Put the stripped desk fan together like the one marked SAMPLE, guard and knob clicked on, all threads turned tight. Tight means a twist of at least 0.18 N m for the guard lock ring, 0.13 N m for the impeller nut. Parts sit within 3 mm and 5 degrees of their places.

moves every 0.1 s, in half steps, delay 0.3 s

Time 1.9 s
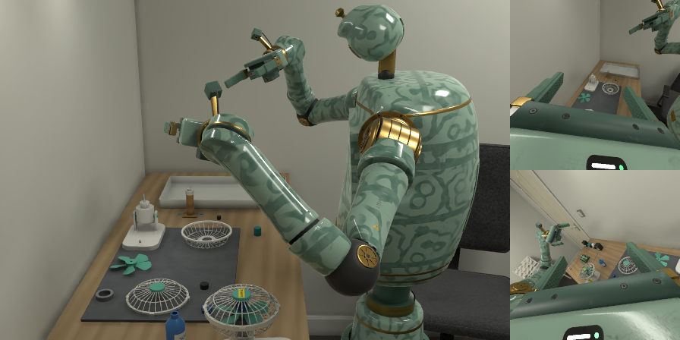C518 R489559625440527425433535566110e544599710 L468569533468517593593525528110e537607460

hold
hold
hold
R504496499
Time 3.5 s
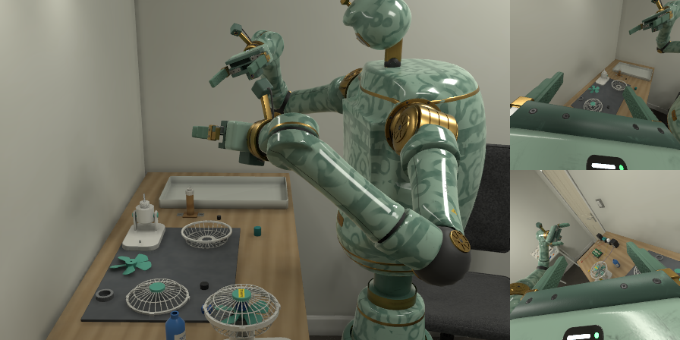C518 R482558595465527410416535543110e515594697 L491567501441517579580524555110e577602453

B498497576
B498497570
B499497563
B499497555
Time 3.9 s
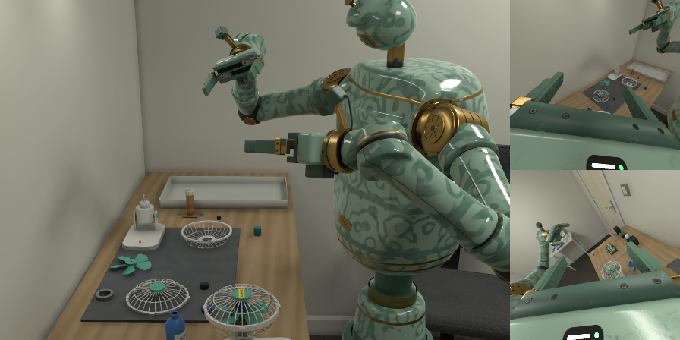C518 R483558575484527405410535525110e492594678 L511567484426517565567524570110e609602455

B499498545
B499499534
B499499521
B499500509
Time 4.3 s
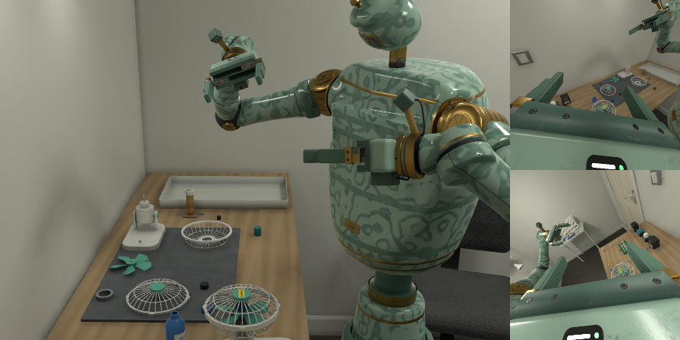C518 R486558559500527404407535510110e478594662 L529567474416517552555524580110e631602462

hold
hold
hold
hold
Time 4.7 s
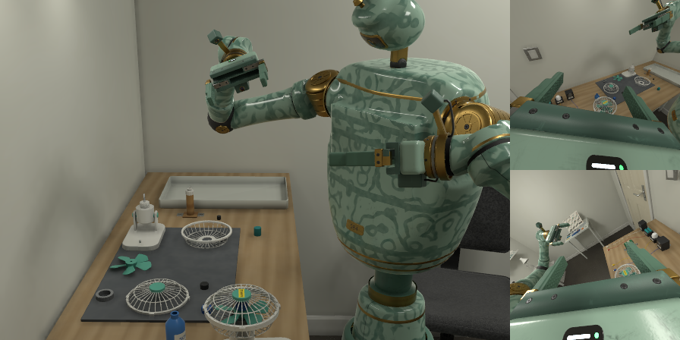C518 R488558555504527404406535506110e476594658 L534567472415517549552524582110e636602464

hold
R504498499498498499500
R510498495496492501500e502504501
R518498491491486501500e504508501
R525496490487482500500e504512501
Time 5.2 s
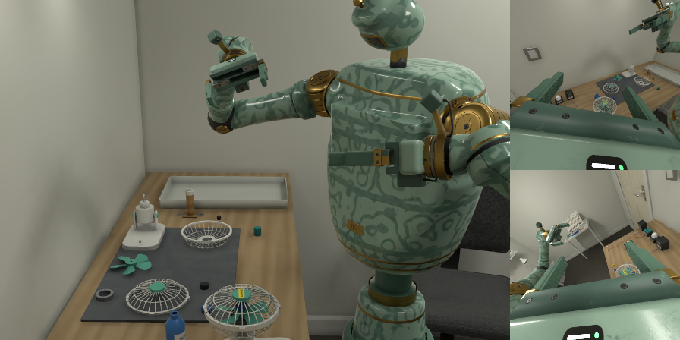C518 R488558555504526404406535505110e476594658 L534567472415517549552524582110e636601464

R530494487484480499500e504516499
R532490486480478497500e506518500
R532484488474476495500e508520501
R527476490467478491500e510526501
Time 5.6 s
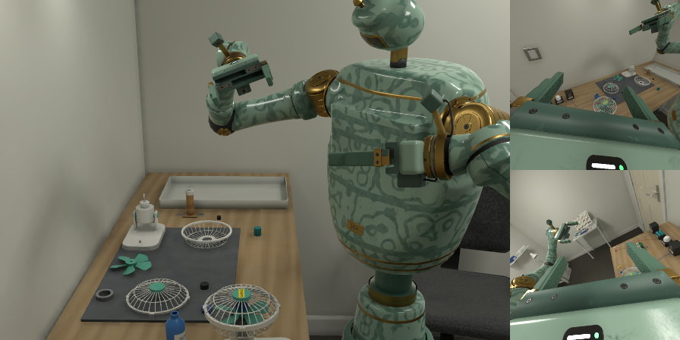C518 R493557553516518403407535491110e477596658 L534567472415517549552524582110e636602464

R518472491460482486500e512530502
R503468492457488483500e514530503
R484466497455498478500e516532503
R463470498455508472500e518534504
